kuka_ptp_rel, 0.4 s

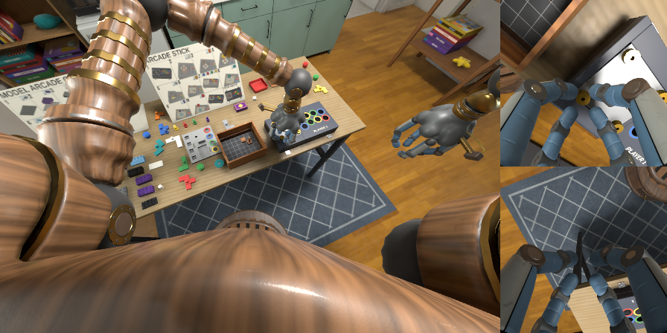R joints 96 89 -89 127 90 -92 -26, 448 -524 999, 0 0 -100, 55 84 0, 30, tips 0 -25 178, 25 0 179, 0 25 179, -24 0 178. L joints 10 101 -114 109 90 -63 -52, 540 -102 885, 5 -1 -100, 85 52 3, 30, tips 0 25 179, 25 0 179, 0 -25 179, -25 0 179. Torso joints 297. Base. Camera 84 -7 1522, 41 5 -91, 11 -99 -1

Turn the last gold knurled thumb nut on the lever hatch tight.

R: PTP_REL {A1 -0.01, A2 0.27, A3 0.45, A4 -0.04, A5 0.50, A6 -0.20, A7 -0.03}
R: GRIP(30.3)
L: PTP_REL {A1 -0.24, A2 1.07, A3 -0.34, A4 0.07, A5 1.18, A6 0.59, A7 40.47}
SET_torso({t1 -4.4})
